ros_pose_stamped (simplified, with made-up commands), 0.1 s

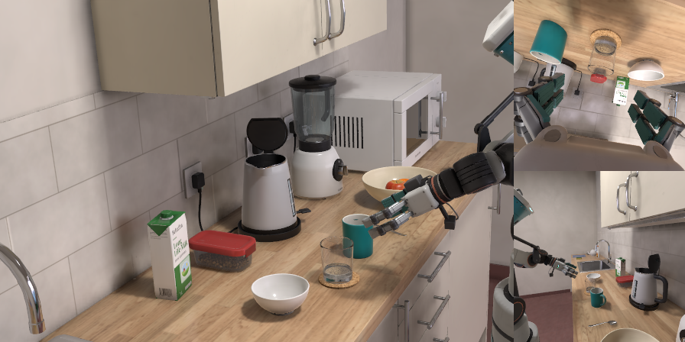R 367 235 172, 85 2 -52, -2 100 0, 120. Camera -194 1740 815, 48 -82 -31, -87 -48 -6
pose: {position: {x: 0.3668, y: 0.2348, z: 0.1724}, orientation: {x: -0.008, y: 0.872, z: 0.006, w: 0.490}}
gripper: {position: 0.1198}

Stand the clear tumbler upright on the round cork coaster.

finished: true
